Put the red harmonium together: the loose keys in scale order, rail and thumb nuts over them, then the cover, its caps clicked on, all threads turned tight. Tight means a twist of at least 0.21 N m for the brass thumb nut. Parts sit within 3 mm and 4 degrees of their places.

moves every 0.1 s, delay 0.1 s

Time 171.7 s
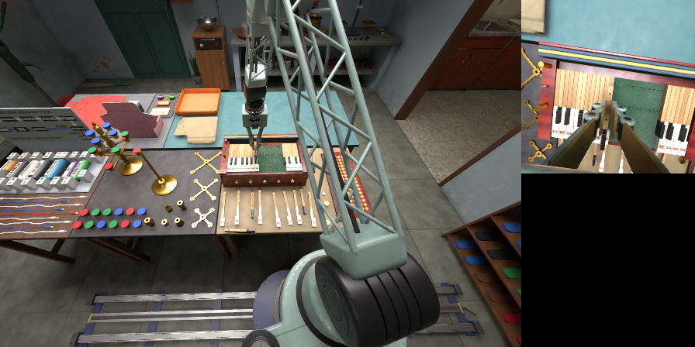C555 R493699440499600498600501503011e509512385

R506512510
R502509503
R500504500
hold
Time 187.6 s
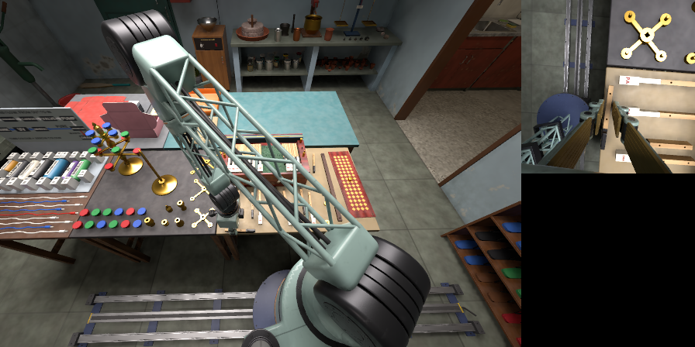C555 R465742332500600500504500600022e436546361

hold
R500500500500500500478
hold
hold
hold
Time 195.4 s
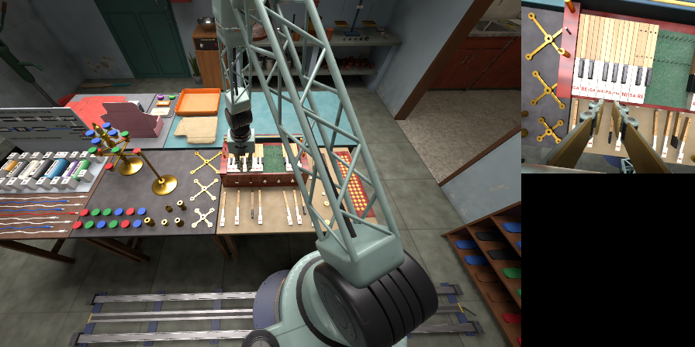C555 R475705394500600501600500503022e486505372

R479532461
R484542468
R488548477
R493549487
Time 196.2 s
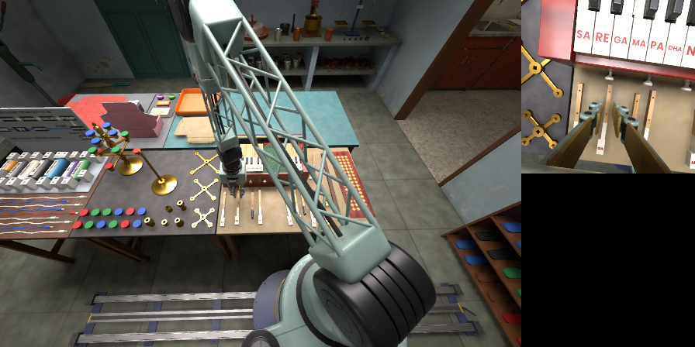C555 R467735378501600499600499503022e467531378

hold
hold
hold
hold
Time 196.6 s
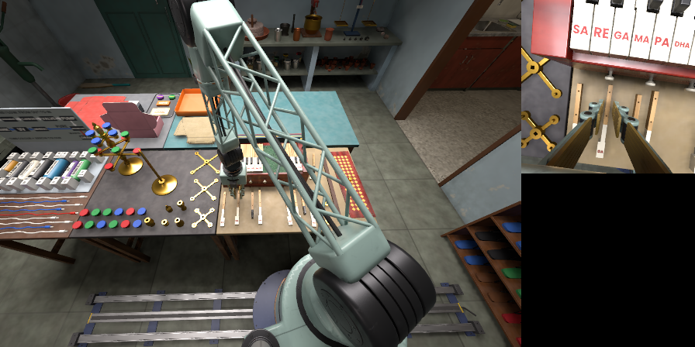C555 R467737378500600500600500503022e467534379

R500507500
R500512500
R500514501
R500510500
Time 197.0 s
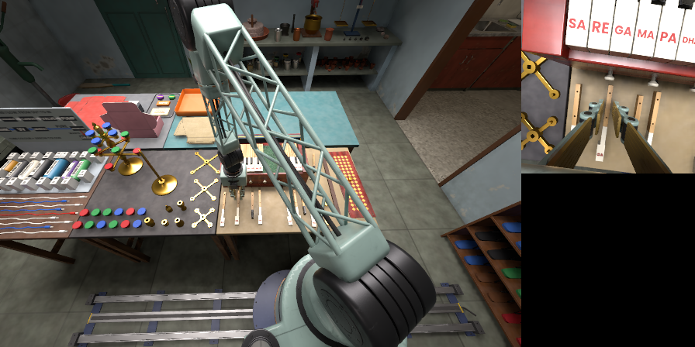C555 R467740378500600499600500503022e466538381

R500506500
hold
hold
R500499500500500500478
hold
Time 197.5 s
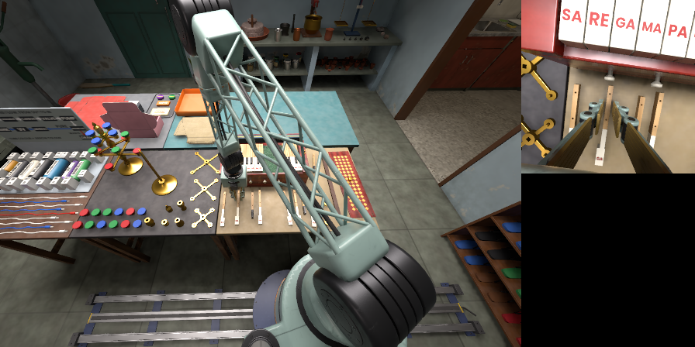C555 R467742379500600500600500503022e465539381

hold
hold
hold
hold
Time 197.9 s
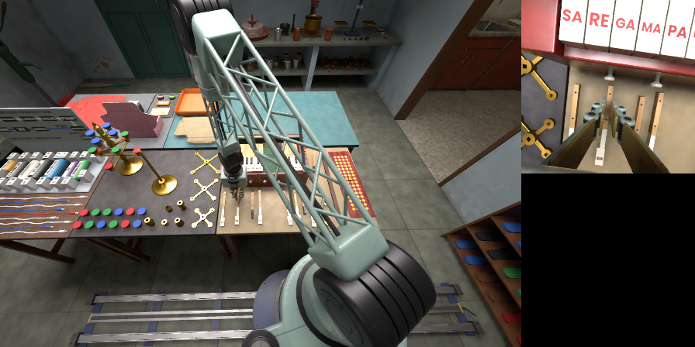C555 R467742379500600500600500503011e466539381

R500499500
R500490500
R500478500
R500464500
R501454500
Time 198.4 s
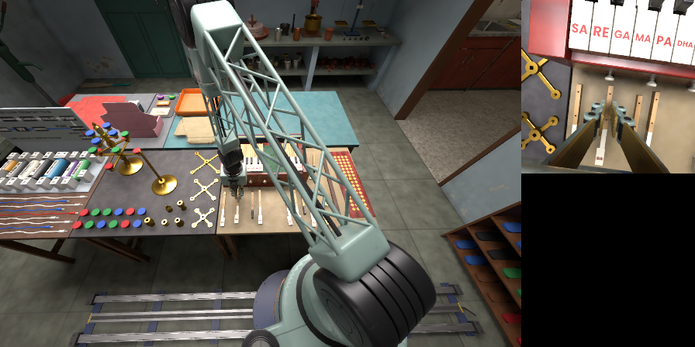C555 R467734379499600500600501503011e467531378

R501447501
R503444503
R507446511
R512451520
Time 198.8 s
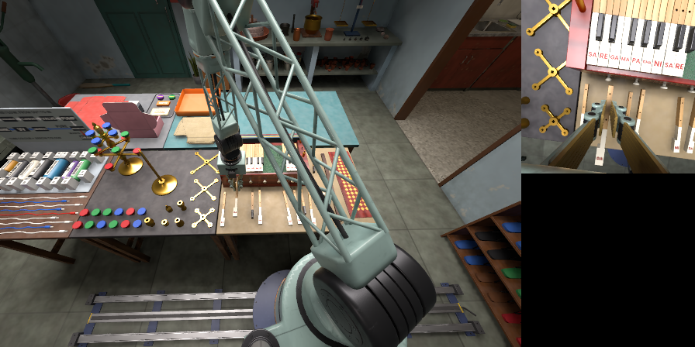C555 R468711381500600501600500503011e475509369

R519462532
R524474542
R529486549
R530495550
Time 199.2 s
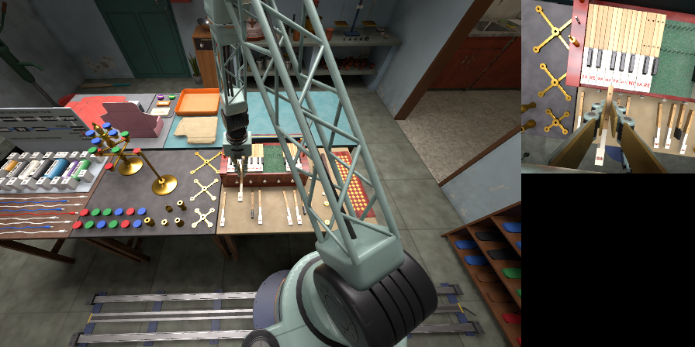C555 R476699394499600499600501503011e487500368

R530500551
R530501551
R531501551
R531501551
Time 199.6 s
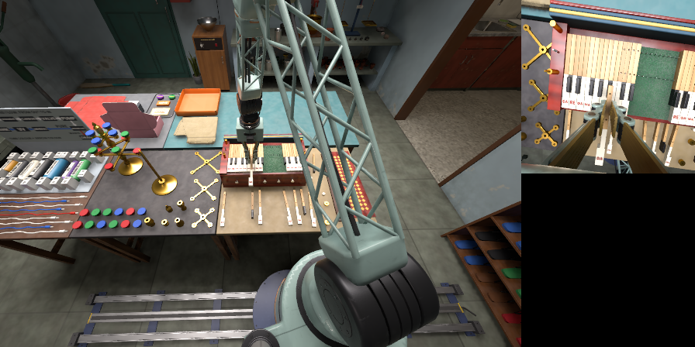C555 R488699415499600498600501503011e501503376

R530501551
R529501549
R525502542
R520503534
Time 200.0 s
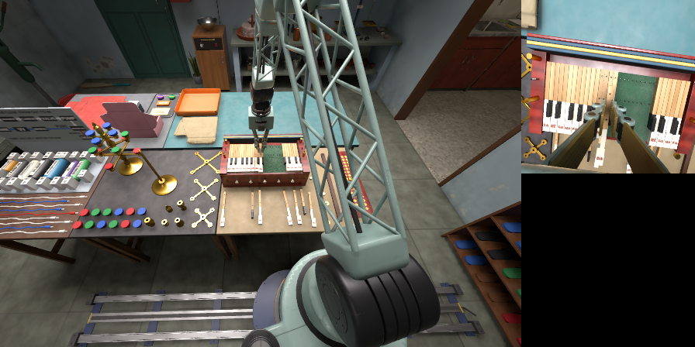C555 R501699437499600498600501503011e514510385

R512508520503500499500
R506512510
R502509503
hold
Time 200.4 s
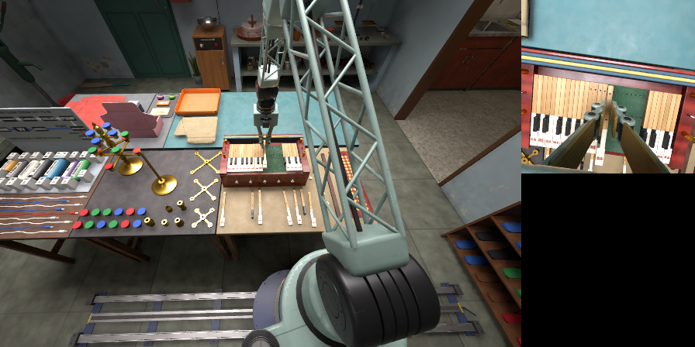C555 R504702443500600500600500503011e517513388

hold
hold
R499501500
R499503499
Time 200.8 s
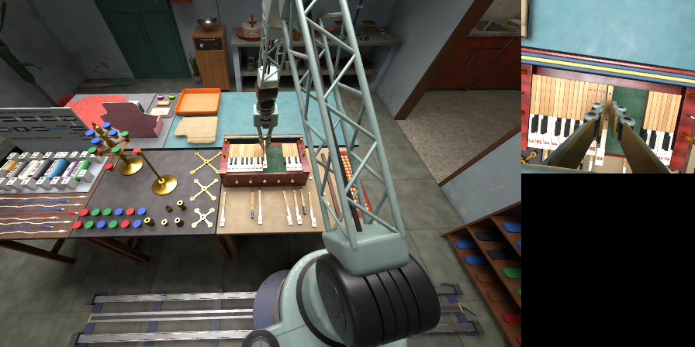C555 R504702443500600500600500503011e516513388

R500505499
R500506499
R500505500
R500505500
